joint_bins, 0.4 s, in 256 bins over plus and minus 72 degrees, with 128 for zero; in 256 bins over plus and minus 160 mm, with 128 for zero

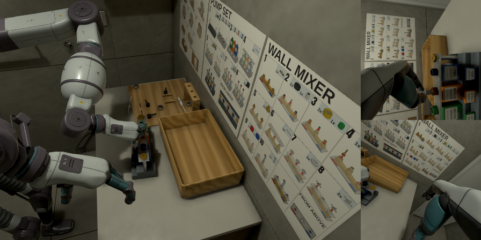R joints 61 60 -17 125 60 -99 38, 612 -354 1210, 1 0 -100, 100 0 1, 119, tips 21 -14 152, 30 130 154, 6 130 154. L joints 115 17 -114 114 29 -101 59, 694 8 1062, 42 71 -57, -89 45 -10, 0, tips 22 -43 153, 24 -70 155, 9 -56 78. Torso joints 514. Camera 765 -637 1711, 10 72 -69, 99 -11 2

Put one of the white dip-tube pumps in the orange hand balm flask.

128 128 128 128 128 128 128 255 128 128 128 128 128 128 128 128 128 126 127 126 127 126 129 130 0 128 128 128 128 128 128 128 128 128 129
